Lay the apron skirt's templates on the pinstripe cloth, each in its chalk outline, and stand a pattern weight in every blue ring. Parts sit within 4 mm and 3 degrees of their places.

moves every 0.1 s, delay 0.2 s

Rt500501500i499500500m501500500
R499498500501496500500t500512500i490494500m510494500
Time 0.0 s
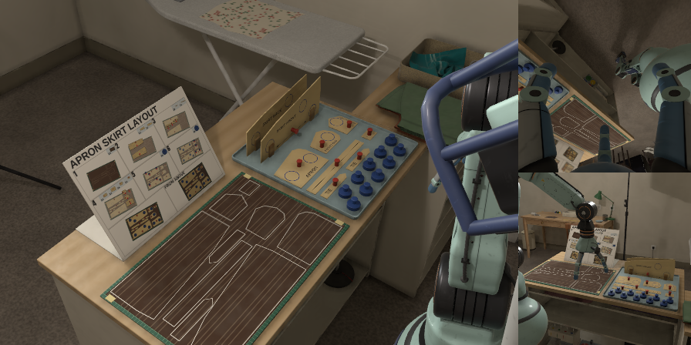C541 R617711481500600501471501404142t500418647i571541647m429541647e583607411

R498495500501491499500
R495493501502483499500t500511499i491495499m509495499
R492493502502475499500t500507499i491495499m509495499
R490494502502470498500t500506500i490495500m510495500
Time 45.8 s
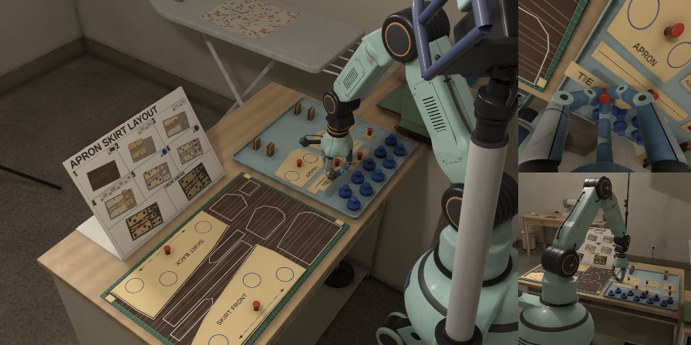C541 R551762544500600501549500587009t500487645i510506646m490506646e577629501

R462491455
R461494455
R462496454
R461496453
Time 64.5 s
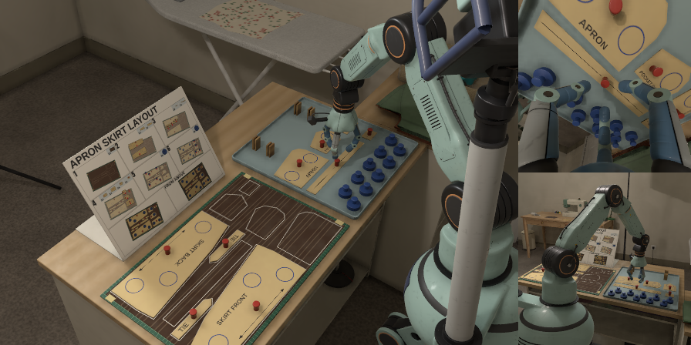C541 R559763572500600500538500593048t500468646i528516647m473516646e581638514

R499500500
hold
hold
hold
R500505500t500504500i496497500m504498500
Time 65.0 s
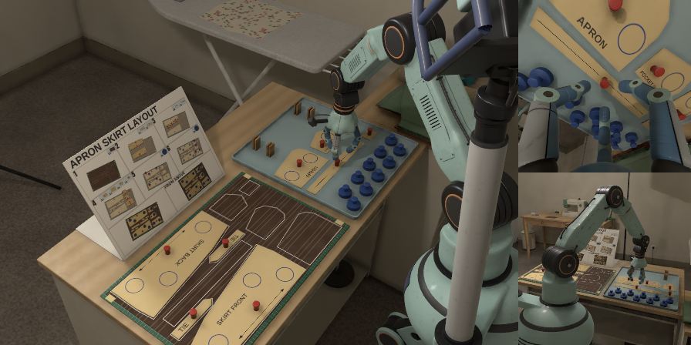C541 R559764572500600500538500593048t500468646i528516647m473516646e580638515

R500511500
R499515500t500504500m504498500
R499517500t500504500i496498500m504498500
R500516500t500504500i496498500m504498500
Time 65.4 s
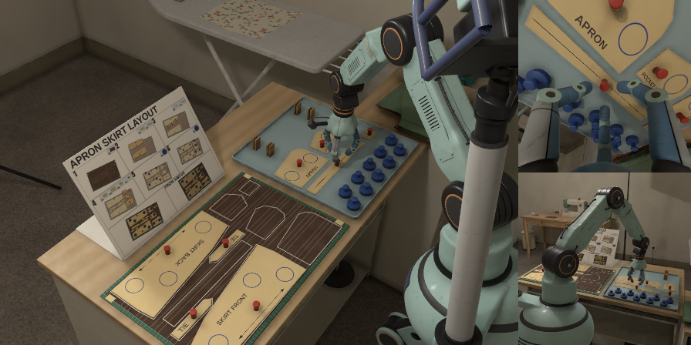C541 R559766572500600500538500593042t500471646i525514647m475515646e580640516

R500513500t500504500i496498500m504498500
R500509500t500504500i496498500m504498500
R500505500t500504500i496498500m504498500
Rt500504500i496498500m504497500
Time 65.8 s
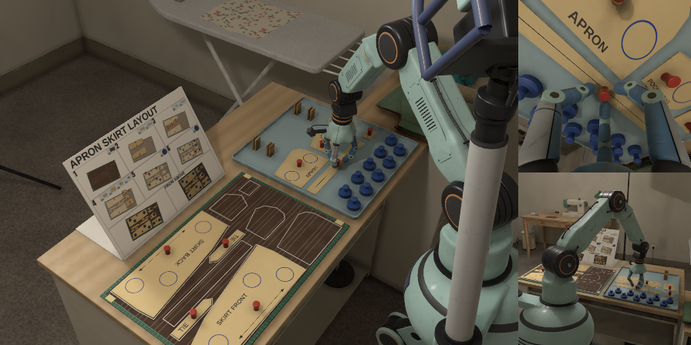C541 R559773572500600500538500593033t500476646i521512647m479512646e579644518

R500501500t500504500i496498500m504497500
Rt500504500i496498500m504497500
Rt500504500i496497500m504498500
Rt500504500i496497500m504498500
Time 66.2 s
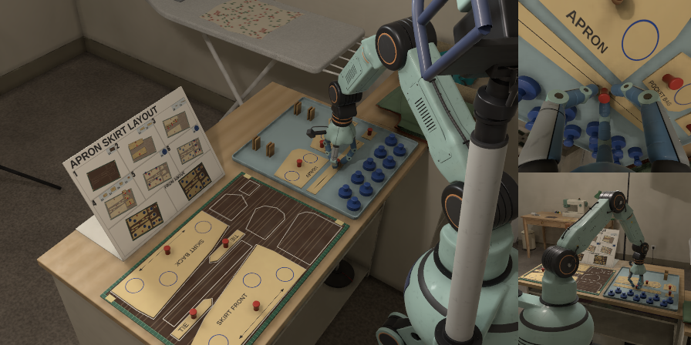C541 R559774572500600500538500593023t500480646i517510647m483510646e578645519

Rt500504500i496497500m504498500
Rt500504500i495498500m504497500
Rt500499500i497499500m500499500
R500499500t500504498i494497497m506496497
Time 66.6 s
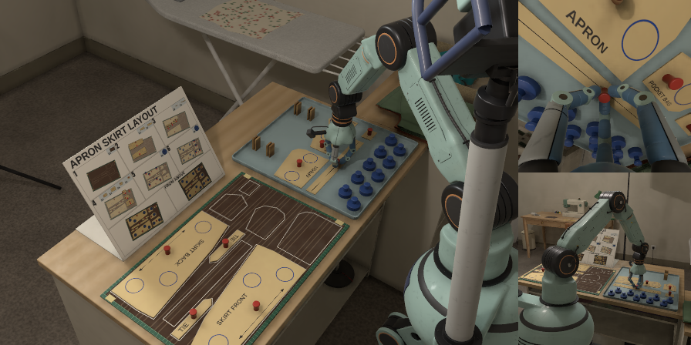C541 R559774572500600500538500593014t500485646i513507647m487508647e578645519

R500497500t500509495i488493492m512493492
R500493500t500514493i484491489m517491489
R500489500t500512494
R499483498500499500500i486492491
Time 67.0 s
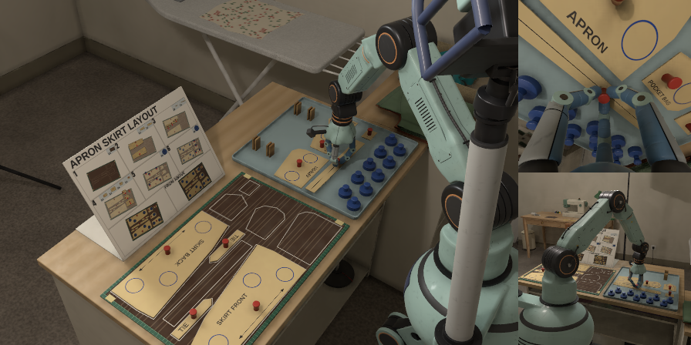C541 R559774572500600500538500593010t500486646i510506646m488506647e578644519

R496477494500497500500m515492491
R487477484500491500500
R478480473500485500500
R470484464500479500500
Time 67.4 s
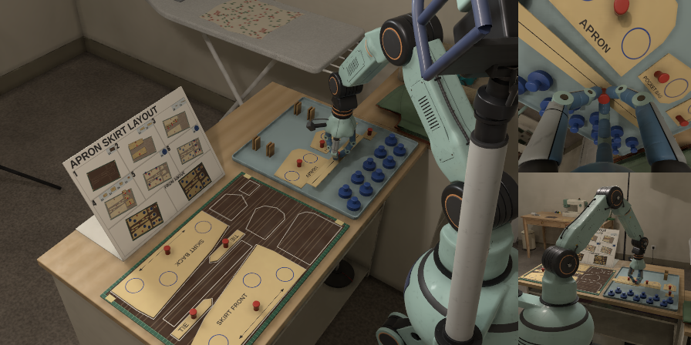C541 R558765570500600501534500594009t500487645i510505646m489506646e579639515

R465487459500473500500
R464491458499469500500
R466493459499467500500
R468495462499467500500
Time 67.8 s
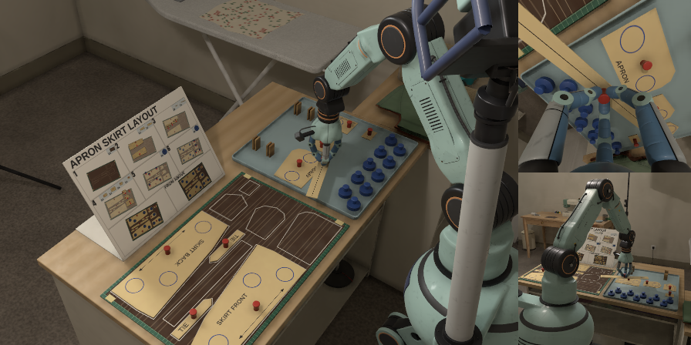C541 R544758554500600501500499600009t500487645i510505646m489506646e576632504

R471496465499467500500
R471497466499466500500
R472498467499467500500
R473498468499467500500
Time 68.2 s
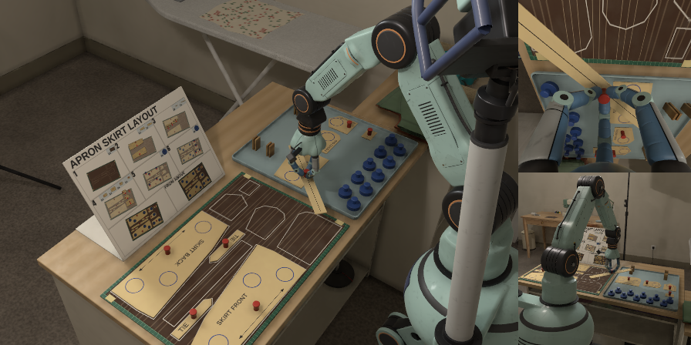C541 R530756538500600501451499587009t500487645i510505646m489506646e570629495

R474498469499467500500
R474499469500467500500
R474499469500467500500
R474499469499466500500
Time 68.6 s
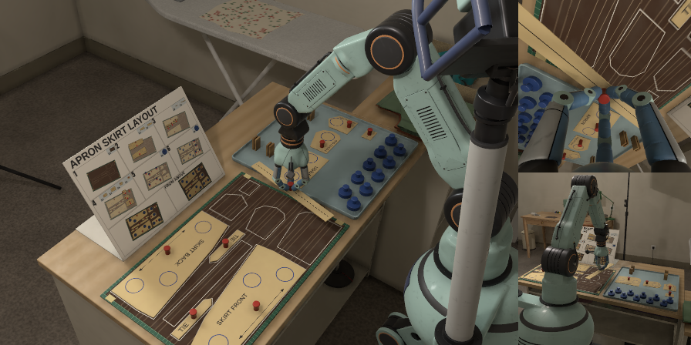C541 R518755523500600500415500552009t500487645i510505646m489506646e566628489

R474500469499466500500
R474500469499467501500
R474500468499468501500
R472501467499467500500
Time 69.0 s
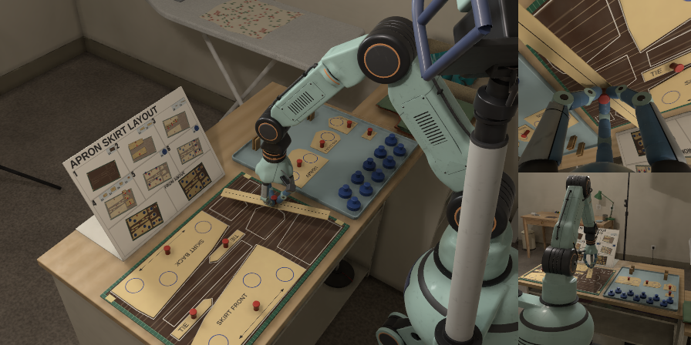C541 R507755509500600501400500503009t500487645i510505646m489506646e561629483

R471501467499467500500
R470502465499467500500
R469503463500467500500
R466504460500467501500
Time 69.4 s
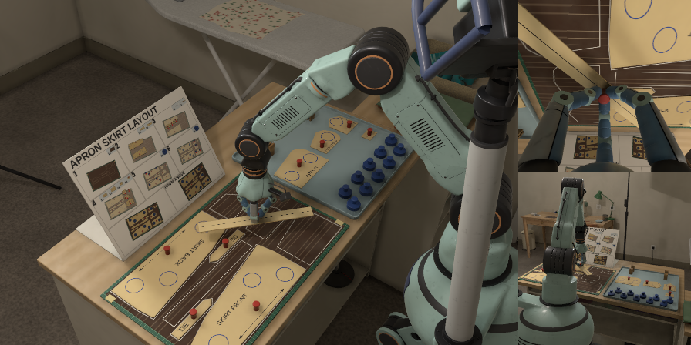C541 R494756494500600500411500454009t500487645i510505646m489506646e555631477

R464505458499469501500
R466507460499474500500
R469510463499478500500
R473512469500485501500
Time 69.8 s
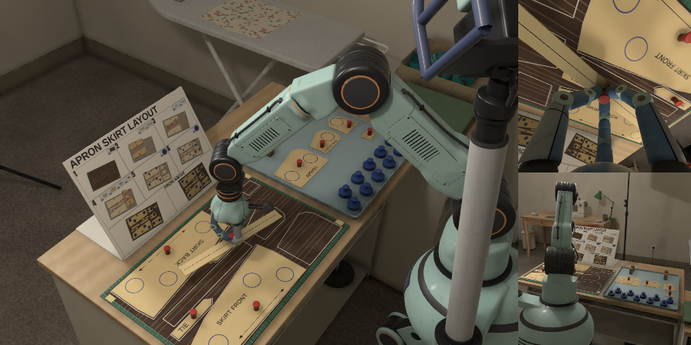C541 R479758476500600500443500418009t500487645i510505646m489506646e546637469

R478514474500490501500
R485516482
R492517491499498501500
R498514497
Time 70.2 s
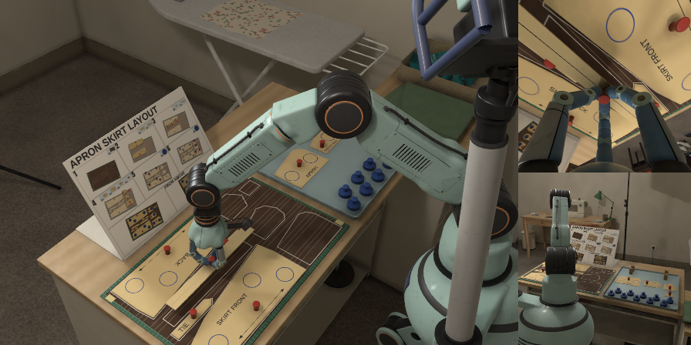C541 R468763463501600500462501408009t500487645i510505646m489506646e538646463

R500509500500500500500
R500505500
hold
hold
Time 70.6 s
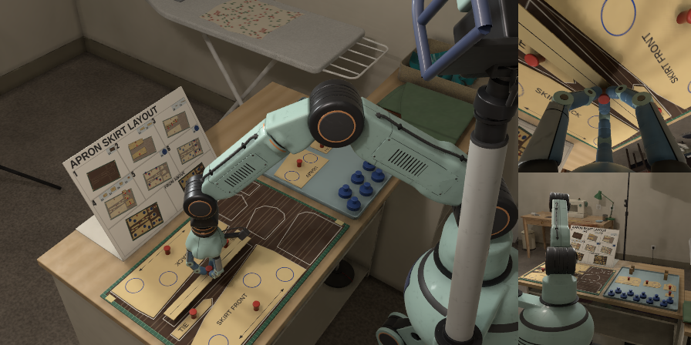C541 R467768462500600500463500407009t500487645i510505646m489506646e534650462

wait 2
R501505500500501503500
R502510500499501505500
R501510500
R500509500
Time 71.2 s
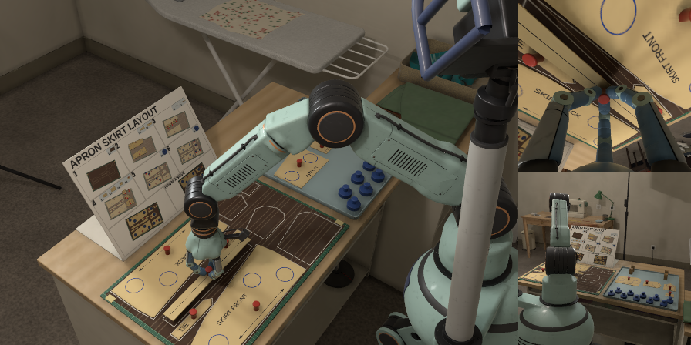C541 R467770462499600500462499407009t500487645i510505646m489506646e534650462

R500507499
R500504500
hold
hold
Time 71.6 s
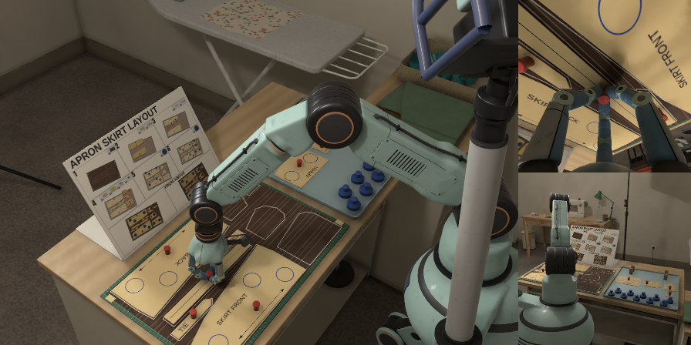C541 R467774462496600499462498408009t500487645i510505646m489506646e534651462

hold
R500501499t500506497i493496496m508496496
Rt500501500i499500500m501500500
Rt500498500i502501500m498501500
R500500500t500496500i504502500m497502500
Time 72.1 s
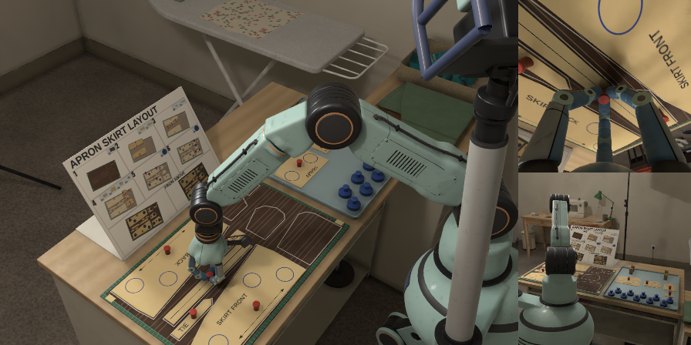C541 R467774462496600499462498408009t500487645i510505646m489506646e534652462

R500498500t500489500i511506500m491505500
R500496500t500481500i517510500m483510500
R501492500t500486500i514509500m486508500
R501488501t500492500m492505500
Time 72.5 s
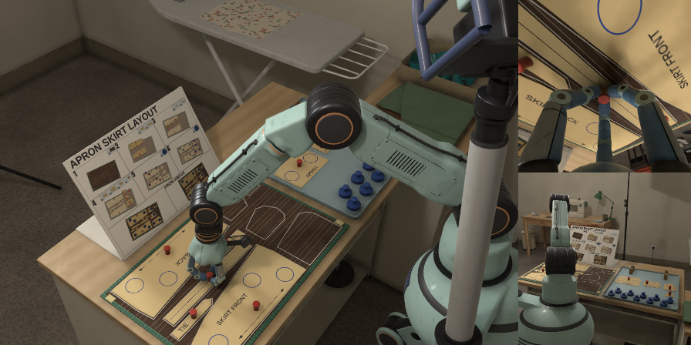C541 R467774462496600499462498408018t500482646i514507646m485508646e534651462

R501480502i503502500
R504474506500501500500t500500501
R513474517500503500500
R522477530500504500500
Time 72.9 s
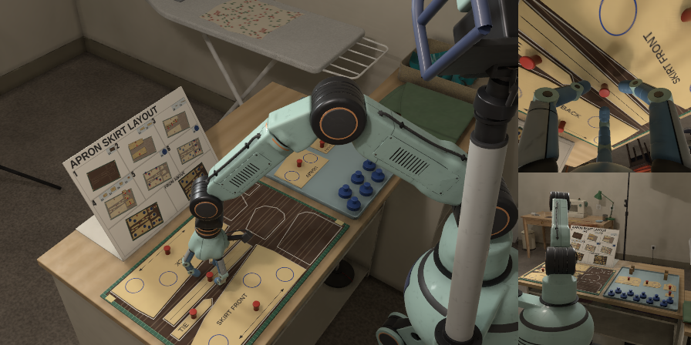C541 R468768462496600499462498408048t500468646i528516646m473516646e536648462

R528482540500506500500
R532485546500508499500
R533489547500509499500
R534491549500510499500
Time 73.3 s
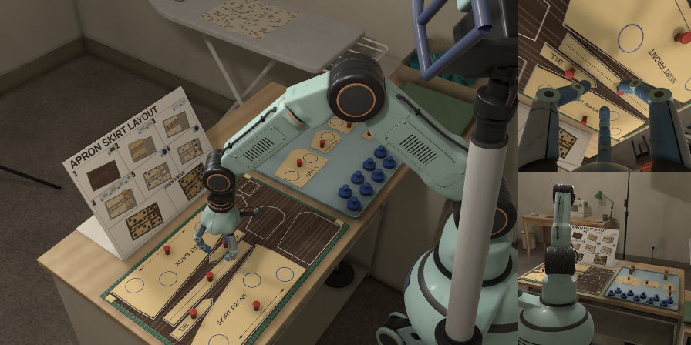C541 R476758474495600499456497410048t500468647i528516646m473516646e545638468

R534493549500511499500
R534494550500513499500
R533496549500513499500
R534496550500514499500
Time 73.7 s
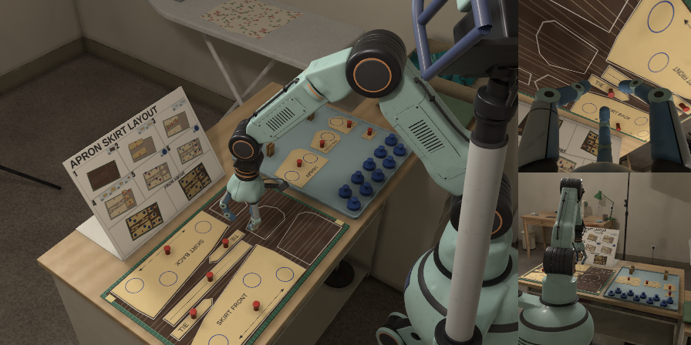C541 R489754493496600499445497417048t500468647i528516646m473516646e555631477

R533497549500514499500
R534497550500515499500
R534498551500516498500
R534498551500516498500
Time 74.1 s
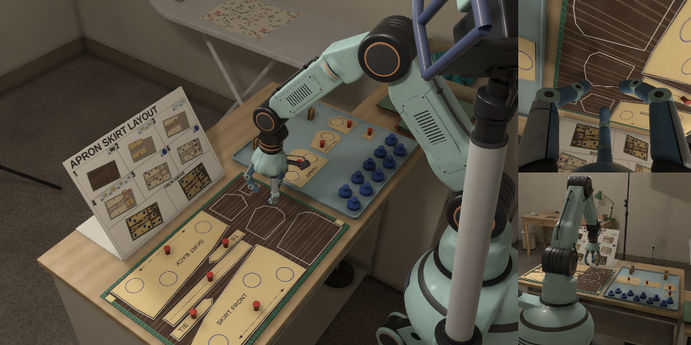C541 R506752518496600499427497432048t500468647i528516646m473516646e562629485

R533499549500515499500
R533499550501515499500
R534499551501515499500
R534500551501515499500
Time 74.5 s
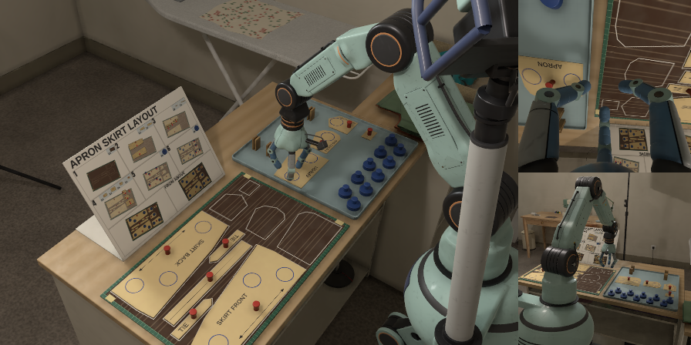C541 R521751540497600499413497451048t500468647i528516646m473516646e568630495

R533500550500515499500
R533501550500515499500
R533502550501514499500
R533502550501513499500
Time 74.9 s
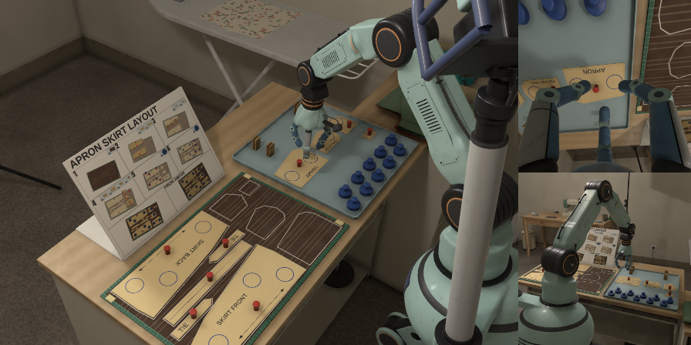C541 R536751563498600499404498472048t500468647i528516646m473516646e574634505

R532503550500512499500
R532504550500511499500
R533505549501511499500
R533507549501510500500
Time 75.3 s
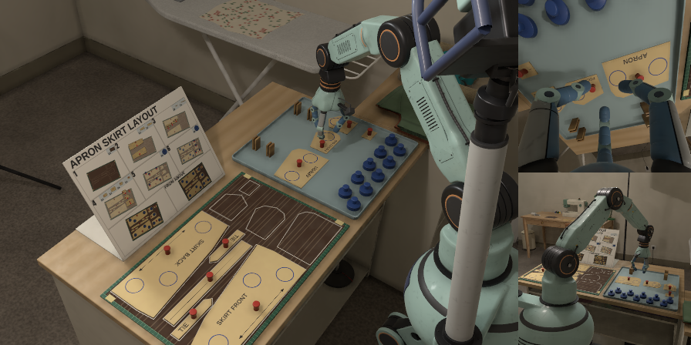C541 R551752585499600499400499493048t500468647i528516646m473516646e579642517

R530508545501508500500
R528510542501506500500
R523512535501504500500
R519513528501503499500
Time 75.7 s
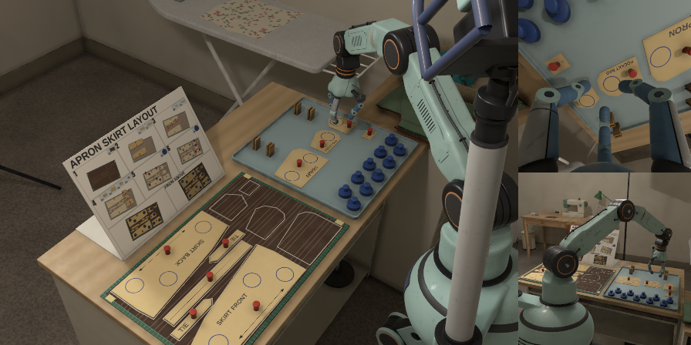C541 R565755606500600499400500507048t500468647i528516646m473516646e586656530

R514513521
R510513515501501500500
R505511508
R501508503
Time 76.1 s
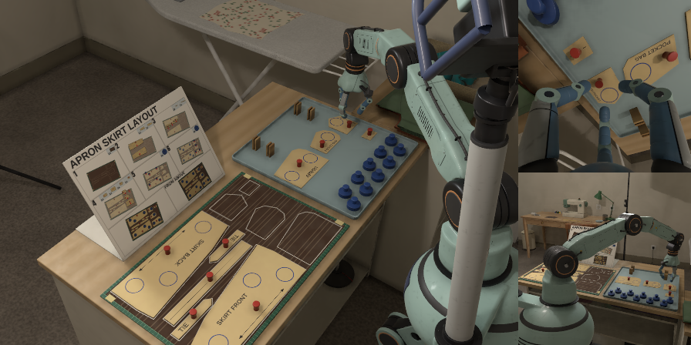C541 R574760619500600499401500512048t500468647i528516646m473516646e590671538

R500504501
hold
hold
hold
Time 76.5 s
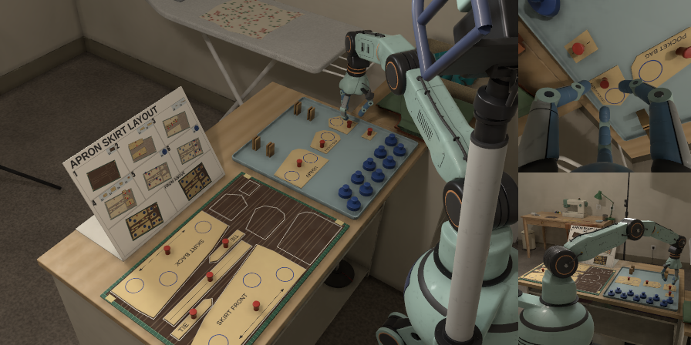C541 R575764621500600500401500512048t500468647i528516646m473516646e591675540

hold
R500505500t500506500i497498501m504498501
R500511500
R500516500i496498500m504498500
R500517501501500501500t500506500i495497500m505497500
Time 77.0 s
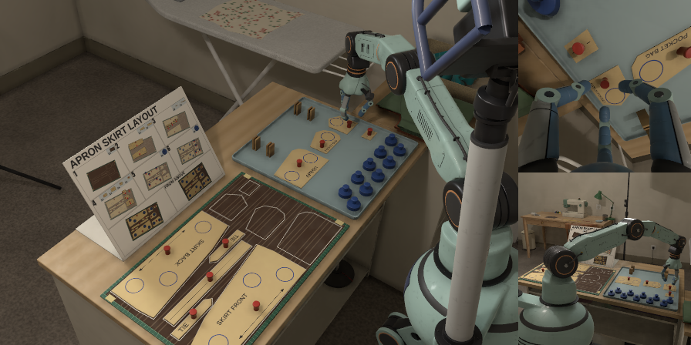C541 R575764621500600500401500512047t500469647i527516646m473516646e591676540

R500516500t500506500i495497500m505497500
R500513500t500506500m505497500
R500509500t500506500i495497500m505497500
R500506500t500506500i495497500m505497500
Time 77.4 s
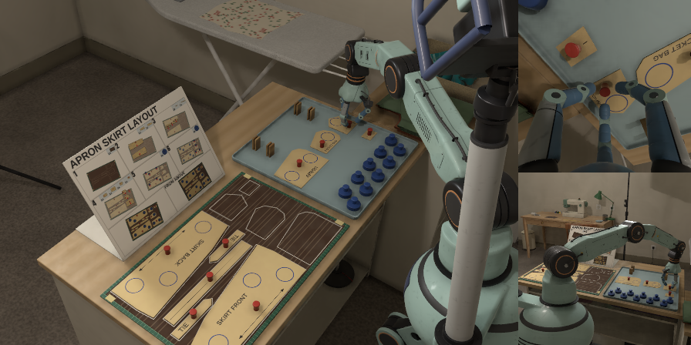C541 R575771622499600501401499512035t500476647i523513647m478513647e591679540

R500503500t500506500i495497500m505497500
Rt500506500i495497500m505497500
Rt500506500i495497500m505497500
Rt500506500i495497500m505497500
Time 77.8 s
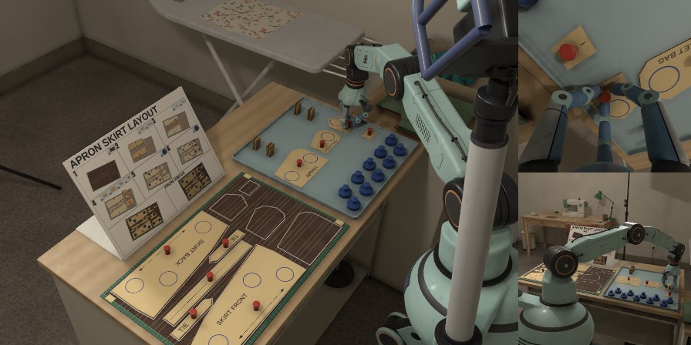C541 R575774621499600501401499512020t500484647i517510647m484509647e591681541

Rt500506499i495497499m506497499
Rt500504498i495497497m505497497
Rt500508495i489494493m511493493
R500499500t500512492i483490489m516490489
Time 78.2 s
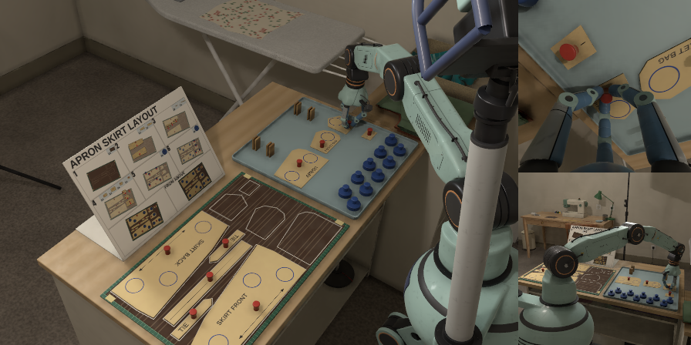C541 R575774621499600501401499512011t500489648i514508648m488507648e591681541

R500496500t500513493m517490489
R500493500t500512493
R500489500
R498482498m516491490
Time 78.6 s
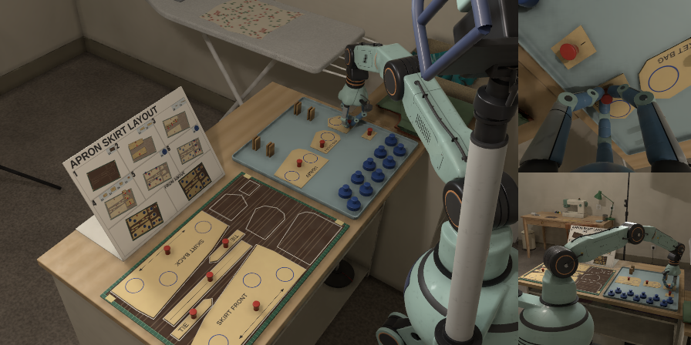C541 R575774621499600501401499512008t500491646i512507646m489506647e591680541

R495477495500502500500
R486477485500505500500
R475481476500507499500
R466484468500510499500
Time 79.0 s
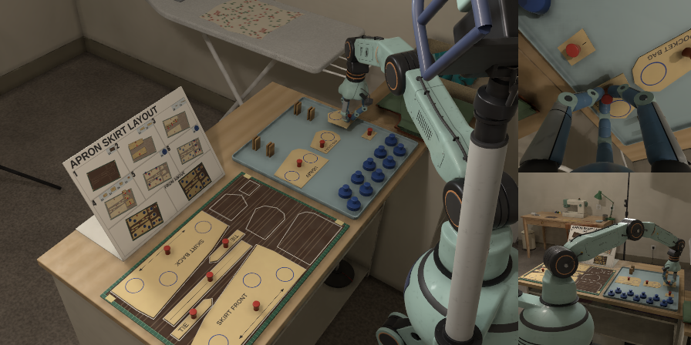C541 R574766621499600501401499514008t500491646i512507646m489506647e591674539

R461487462499513500500
R460491461499516500500
R459493460499518500500
R458495459499520500500
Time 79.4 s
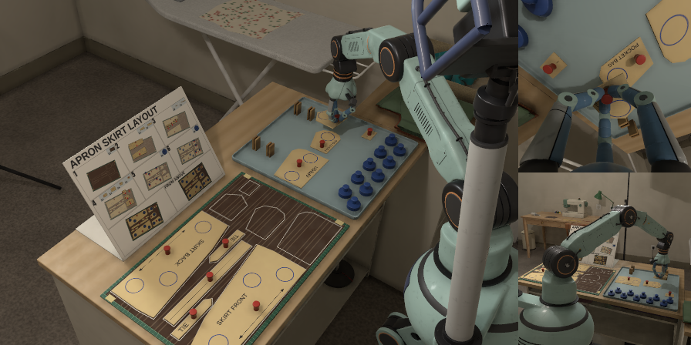C541 R563760609500600502403499526008t500491646i512507646m489506647e583659531

R458496460500521500500
R459497460500522500500
R459498459499524500500
R458499460499524501500
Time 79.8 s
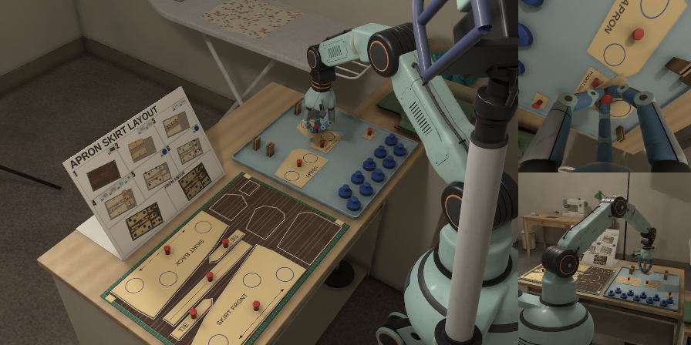C541 R542757590500600501417499555008t500491646i512507646m489506647e574650521

R458499460500524501500
R458499459500525500500
R459500460499524500500
R458501460499523500500
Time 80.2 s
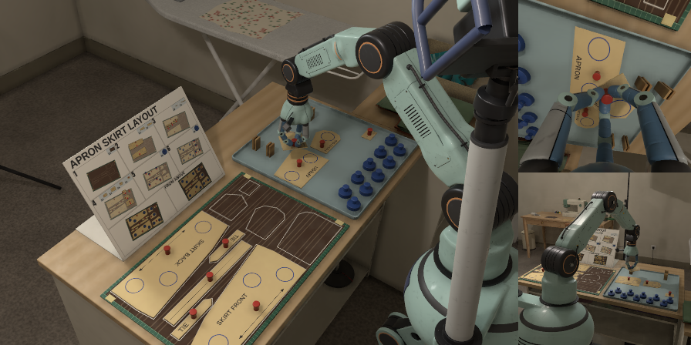C541 R526756574500600501438499579008t500491646i512507646m489506647e566645511

R458502460500522500500
R458503459500522500500
R459504460500520501500
R459506461500517501500
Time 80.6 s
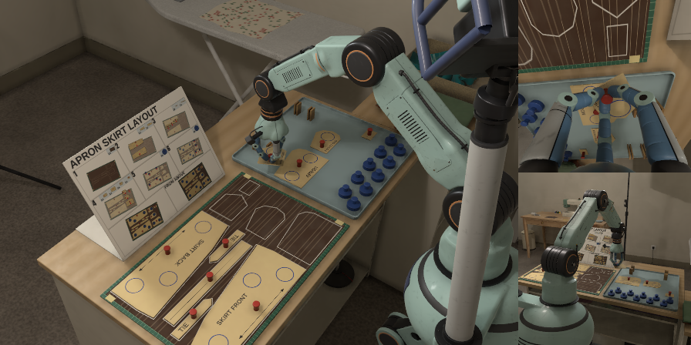C541 R505757553501600501474500596008t500491646i512507646m489506647e557645503

R459507462500516500500
R463508465500513500500t500511494i483492490
R468510469500509501500
R473512475500506501500
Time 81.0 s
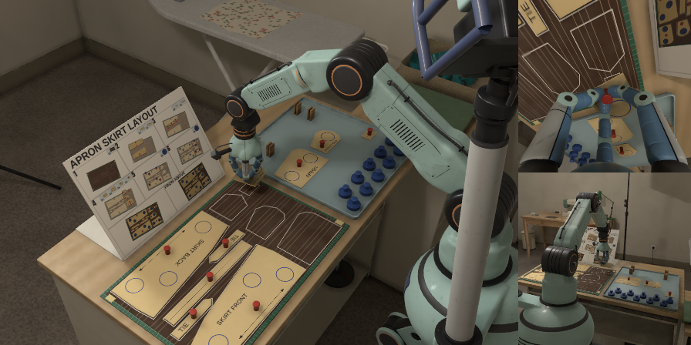C541 R487759536501600500501500600008t500491646i512507646m489506647e548649496

R479515480499504501500
R487516488
R493516494500501500500
R498513498
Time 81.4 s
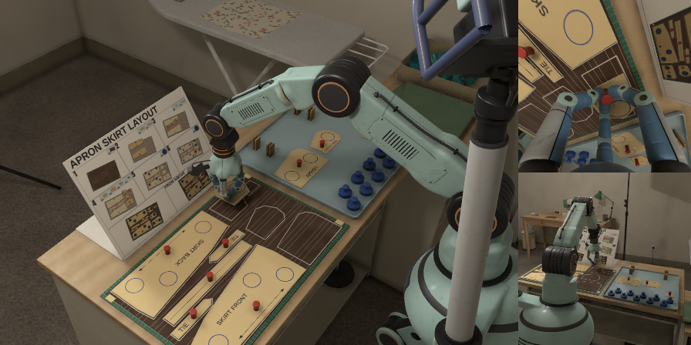C541 R476763525500600500511500599008t500491646i512507646m489506647e541655491

R500508500500500501500
hold
R500501500
Rm517491489
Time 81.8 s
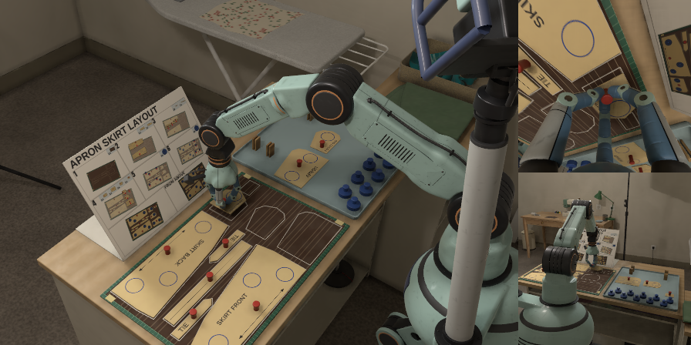C541 R473770523500600500513500599008t500491646i512507646m489506647e539659491

hold
hold
R500504499502500499500
R500507498503500499500
R500508497
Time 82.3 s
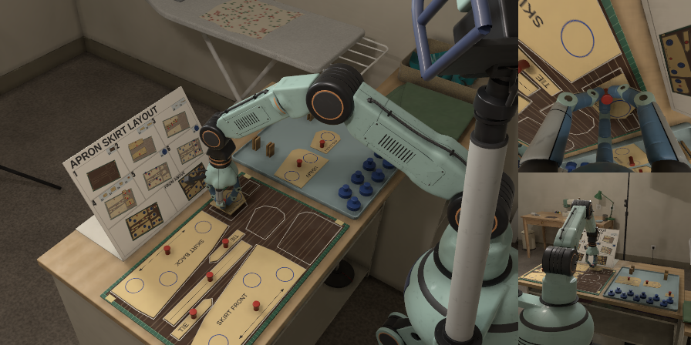C541 R473770523500600500513500599008t500491646i512507646m489506646e539659491

R500507498502499500500
R500505500
R500503500
hold
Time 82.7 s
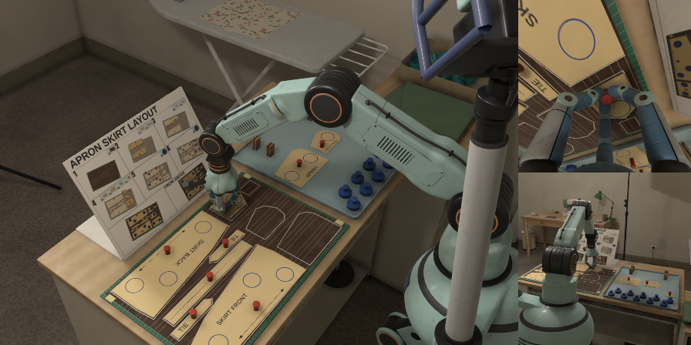C541 R473774522501600503512497599008t500491646i512507646m489506646e538660490

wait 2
R500501500t500505497i491495495m509495495
Rt500499500i499500500m501500500
Rt500498500i502501500m498501500
R500500500t500496500i503502500m497502500
R500499500t500488500i509505500m491505500
R500496500t500478500i518511499m482510499
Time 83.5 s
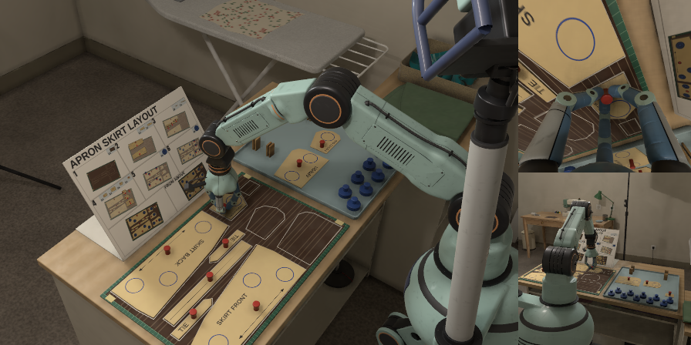C541 R473774522500600504512496599011t500489646i513508647m488507647e537661490

R501492500t500482500i513508500m486508500
R501487500i507504500m491505500
R502480502500501500500
R506476505
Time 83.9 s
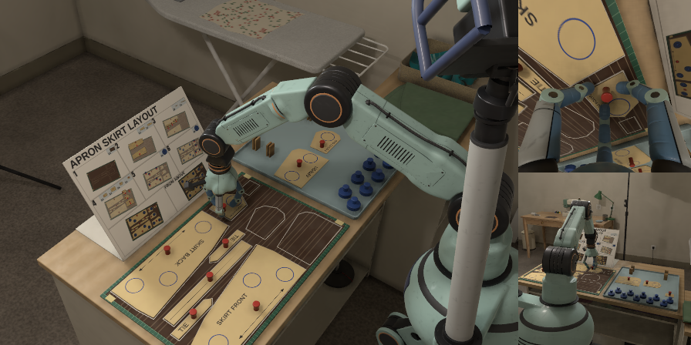C541 R473773522501600504512496599044t500471646i527516646m475515646e538659490

R518477515500503500500
R530482526499505500500
R539486534499507500500
R544490538499509500500
